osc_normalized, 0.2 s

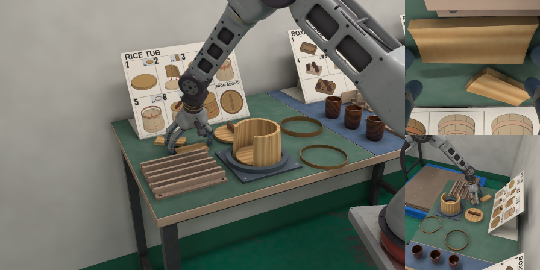R 751 -531 22, 14 -36 -92, 93 36 0, 115, tips 18 -65 147, 18 65 147, -18 64 147, -18 -64 147. Camera 723 543 562, -1 -90 -44, -100 4 -5

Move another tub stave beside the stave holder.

[0.001, 0.000, -0.002, 0.000, 0.000, 0.000, -0.80, 0.000, 0.027, 0.000, 0.000, 0.000, 0.000, 0.000, 0.000, 0.000, 0.000, 0.000, 0.000]
